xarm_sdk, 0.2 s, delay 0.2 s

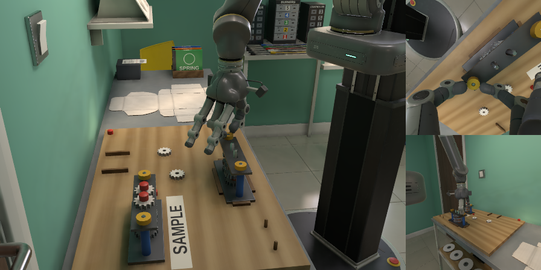R 485 -5 117, 0 0 -100, 93 37 0, 24, tips 0 -24 158, 30 125 156, 0 23 160, -30 124 157. Base. Camera 1016 761 555, -46 -78 -43, -86 51 0
arm.set_servo_cartesian([485.0, -5.1, 117.2, -179.9, 0.1, 111.6])
arm.set_gripper_position(132)
arm.move_thumb(0.0, -24.3, 158.2)
arm.move_index(30.3, 125.2, 156.4)
arm.move_middle(0.0, 22.7, 160.0)
arm.move_ring(-30.3, 124.4, 156.9)
base.move(0.0, 0.0, 0.0)

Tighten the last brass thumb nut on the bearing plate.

arm.set_servo_cartesian([484.9, -4.9, 117.2, -179.9, 0.1, 100.3])
arm.set_gripper_position(19)
arm.move_thumb(0.0, -20.7, 156.9)
arm.move_index(30.3, 123.7, 157.4)
arm.move_middle(0.0, 14.5, 158.8)
arm.move_ring(-30.3, 123.9, 157.3)
base.move(-0.1, 0.0, 0.0)
